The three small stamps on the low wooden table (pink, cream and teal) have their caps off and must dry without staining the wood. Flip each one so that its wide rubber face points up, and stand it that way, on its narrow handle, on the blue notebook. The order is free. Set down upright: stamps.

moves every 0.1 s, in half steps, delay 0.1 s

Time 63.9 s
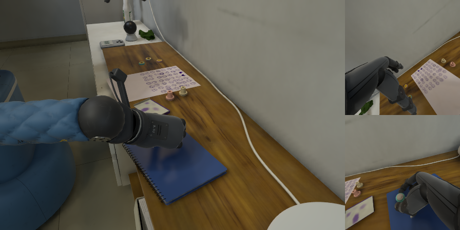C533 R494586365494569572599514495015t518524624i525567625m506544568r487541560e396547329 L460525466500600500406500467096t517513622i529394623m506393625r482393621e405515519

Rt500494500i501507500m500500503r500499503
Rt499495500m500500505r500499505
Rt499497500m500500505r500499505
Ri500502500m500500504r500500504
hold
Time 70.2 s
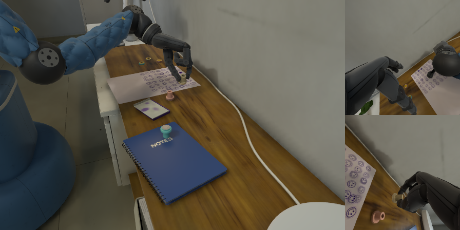C533 R505573415519590461598482506002t516534624i525561625m506545564r486542557e426546366 L460525466500600500406500467096t517513622i529394623m506393625r482393621e405515519

R496494410535506513500
R496500410533506510500e474500416
R496502410533506510500t503508498r500501499
R496502410535506511500
R494502409535506509500
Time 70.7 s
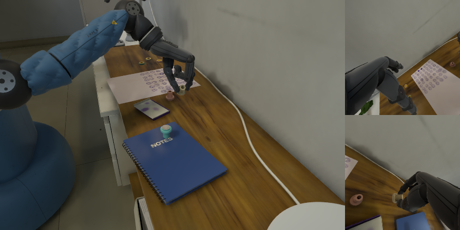C533 R504573392508599492600492497002t516534624i525561625m506545564r486543556e417546344 L460525466500600500406500467096t517513622i529394623m506393625r482393621e405515519

R494504409535506509500
R496504410535506509500
R496504410535506509500
R494506411535506509500
R494514411536506507500
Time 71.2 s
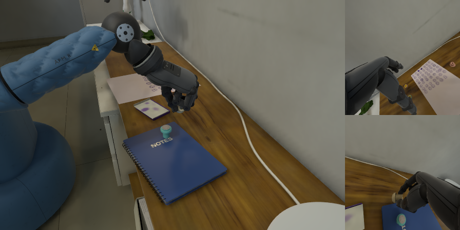C533 R503574368501597525599502490003t517534624i525561625m506545564r486543556e406542327 L460525466500600500406500467096t517513622i529394623m506393625r482393621e405515519

R494524411536506507500
R494536421536504507500
R495542433534504506500
R497540460528504504500
R497534484520502503500
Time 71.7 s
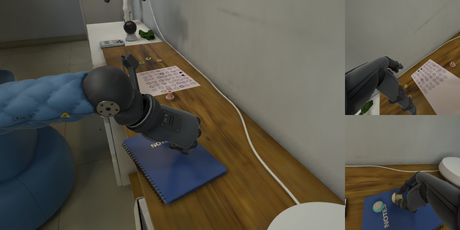C533 R502583348497583555599511488003t517534624i525561625m506545564r486543556e401540322 L460525466500600500406500467096t517513622i529394623m506393625r482393621e405515519

R498522498512500503500
R500510500
hold
hold
hold
